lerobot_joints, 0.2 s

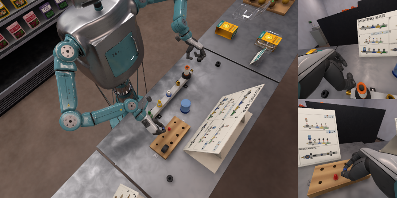R joints 44 44 -74 110 1 -63 129, 508 -146 83, 37 50 -78, 81 -59 1, 0, tips 15 36 124, 16 57 125, 6 45 62. L joints 33 76 -52 137 24 -64 110, 417 281 172, 24 -37 -90, -85 -52 -1, 15, tips 17 -26 106, 17 -68 108, 7 -44 74. Torso joints 401. Base. Camera 775 -449 1049, -39 35 -85, 76 64 -9
{"right_j1.pos": 44.1, "right_j2.pos": 43.5, "right_j3.pos": -73.9, "right_j4.pos": 110.3, "right_j5.pos": 0.5, "right_j6.pos": -63.1, "right_j7.pos": 129.0, "right_grip.pos": 0, "right_thumb_x.pos": 15.3, "right_thumb_y.pos": 36.0, "right_thumb_z.pos": 124.4, "right_index_x.pos": 16.4, "right_index_y.pos": 57.2, "right_index_z.pos": 125.4, "right_middle_x.pos": 6.3, "right_middle_y.pos": 44.9, "right_middle_z.pos": 62.4, "left_j1.pos": 33.0, "left_j2.pos": 76.5, "left_j3.pos": -51.9, "left_j4.pos": 137.1, "left_j5.pos": 24.3, "left_j6.pos": -64.4, "left_j7.pos": 109.6, "left_grip.pos": 16, "left_thumb_x.pos": 17.1, "left_thumb_y.pos": -25.7, "left_thumb_z.pos": 106.2, "left_index_x.pos": 17.0, "left_index_y.pos": -68.4, "left_index_z.pos": 108.2, "left_middle_x.pos": 6.6, "left_middle_y.pos": -43.7, "left_middle_z.pos": 73.7, "t1.pos": 400.9, "forward.pos": 0.0, "left.pos": 0.0, "turn_left.pos": 0.0}

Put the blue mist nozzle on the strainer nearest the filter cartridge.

{"right_j1.pos": 44.6, "right_j2.pos": 41.1, "right_j3.pos": -74.2, "right_j4.pos": 115.9, "right_j5.pos": 1.5, "right_j6.pos": -68.0, "right_j7.pos": 126.1, "right_grip.pos": 1, "right_thumb_x.pos": 16.2, "right_thumb_y.pos": 46.6, "right_thumb_z.pos": 121.2, "right_index_x.pos": 18.0, "right_index_y.pos": 45.9, "right_index_z.pos": 121.4, "right_middle_x.pos": 6.3, "right_middle_y.pos": 44.9, "right_middle_z.pos": 62.2, "left_j1.pos": 33.0, "left_j2.pos": 76.5, "left_j3.pos": -51.9, "left_j4.pos": 137.1, "left_j5.pos": 24.4, "left_j6.pos": -64.4, "left_j7.pos": 109.6, "left_grip.pos": 16, "left_thumb_x.pos": 17.1, "left_thumb_y.pos": -25.7, "left_thumb_z.pos": 106.2, "left_index_x.pos": 16.9, "left_index_y.pos": -68.5, "left_index_z.pos": 108.1, "left_middle_x.pos": 6.6, "left_middle_y.pos": -43.7, "left_middle_z.pos": 73.8, "t1.pos": 400.8, "forward.pos": 0.0, "left.pos": 0.0, "turn_left.pos": 0.0}
